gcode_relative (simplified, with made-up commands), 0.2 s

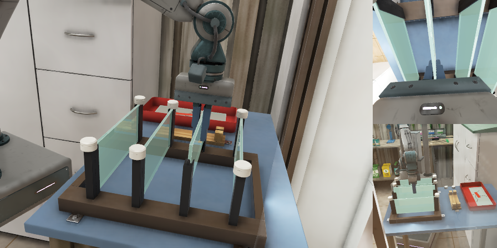R 515 259 131, -1 0 -100, -95 -32 1, 6. Camera 742 -250 375, -42 83 -37, 87 48 8

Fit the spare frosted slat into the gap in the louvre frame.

G91 G1 X-0.3 Y0.5 Z-18.4 A0.0 B0.0 C0.0 S0.0
